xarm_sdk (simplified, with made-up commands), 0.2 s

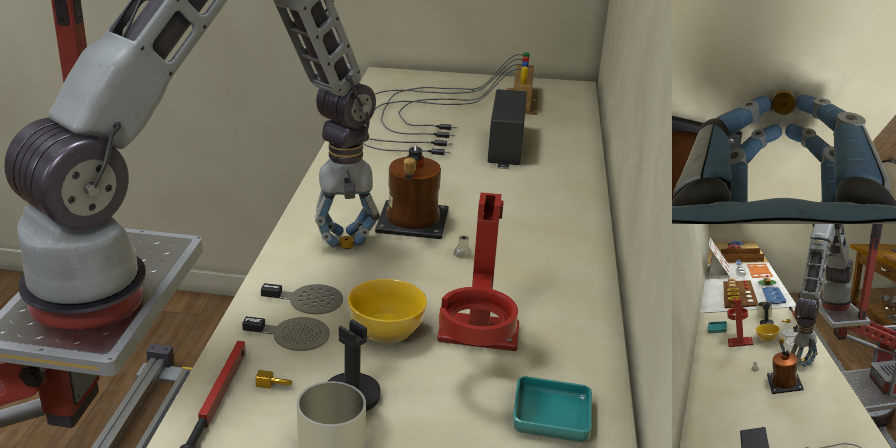R 567 410 837, 0 -1 -100, -95 -31 0, 27, tips 19 -22 146, 18 22 147, -18 9 143, -18 -11 143. Camera 855 -997 1619, -19 86 -47, 98 21 0
arm.set_servo_cartesian([566.7, 409.9, 837.4, 179.9, -0.5, -71.8])
arm.set_gripper_position(185)
arm.move_thumb(18.8, -21.7, 146.4)
arm.move_index(18.4, 21.6, 146.9)
arm.move_middle(-18.4, 8.8, 142.8)
arm.move_ring(-18.4, -10.5, 143.3)

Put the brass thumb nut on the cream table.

arm.set_servo_cartesian([566.7, 410.0, 852.4, 180.0, 0.0, -71.3])
arm.set_gripper_position(256)
arm.move_thumb(18.8, -26.7, 146.4)
arm.move_index(18.4, 25.6, 146.9)
arm.move_middle(-18.4, 22.0, 145.5)
arm.move_ring(-18.4, -23.5, 146.3)
